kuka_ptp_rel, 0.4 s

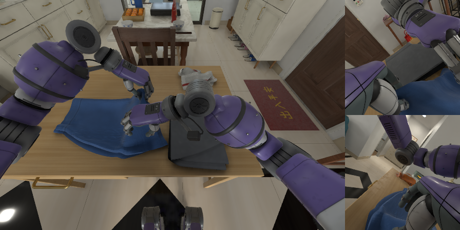R joints 69 24 -51 123 68 -65 -18, 360 106 869, 0 36 -93, 0 93 36, 40, tips 15 19 124, 21 74 125, 4 75 125, -13 75 122. L joints 84 39 -40 100 90 -89 -43, 496 114 888, 0 0 -100, 0 100 0, 1, tips 15 -41 123, 21 -58 126, 4 -57 125, -13 -52 122. Torso joints 347. Base. Head 0 54. Camera 182 0 1216, 58 0 -81, 0 -100 0

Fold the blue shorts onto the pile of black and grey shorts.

R: PTP_REL {A1 -2.86, A2 3.03, A3 2.48, A4 0.13, A5 4.19, A6 3.75, A7 -5.18}
R: GRIP(52.8)
R: SET_thumb({thumb_x -0.2, thumb_y -4.9, thumb_z 0.1})
R: SET_index({index_x 0.0, index_y 5.2, index_z 0.1})
R: SET_middle({middle_x 0.0, middle_y 6.1, middle_z 0.2})
R: SET_ring({ring_x 0.0, ring_y 5.3, ring_z 0.0})
L: GRIP(0.0)
